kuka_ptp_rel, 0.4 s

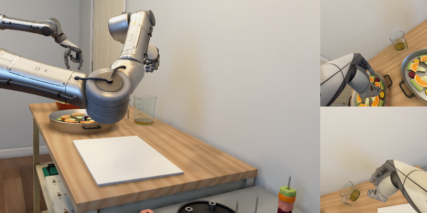R joints 63 44 -25 100 -123 74 -86, 693 -43 335, 20 80 -57, 94 -33 -13, 20, tips 16 32 134, 25 69 135, 6 69 135, -11 70 131. L joints 55 109 -52 115 90 -52 30, 563 541 271, 0 0 -100, -100 0 0, 24, tips 14 -23 134, 16 -79 136, 7 -47 80, -11 -43 71. Torso joints 715. Base. Camera 187 -1065 385, 49 85 -19, 87 -49 7

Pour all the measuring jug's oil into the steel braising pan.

R: PTP_REL {A1 -1.66, A2 -11.19, A3 -2.89, A4 -6.34, A5 -8.11, A6 -11.35, A7 0.62}
R: GRIP(20.0)
L: PTP_REL {A1 -0.14, A2 0.23, A3 -0.17, A4 0.01, A5 0.46, A6 0.49, A7 -0.50}
SET_torso({t1 1.5})
